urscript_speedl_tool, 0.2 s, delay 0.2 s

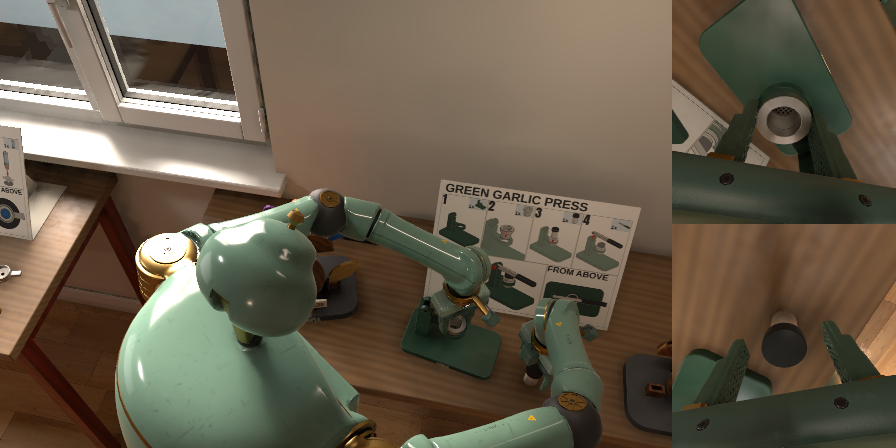R 378 1295 613, 1 100 0, 37 0 -93, 70. L 215 1252 704, 1 100 0, -93 0 -38, 46. Base. Camera 1350, -3 79 62, 100 3 0

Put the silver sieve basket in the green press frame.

speedl(in_tool([0.002, 0.001, -0.002, 0.03, -0.03, 0.00]), a=5) # right
rq_move(185) # right
speedl(in_tool([0.000, -0.003, 0.001, 0.00, 0.00, 0.00]), a=5) # left
rq_move(92) # left
set_base([0.000, 0.000, 0.00])
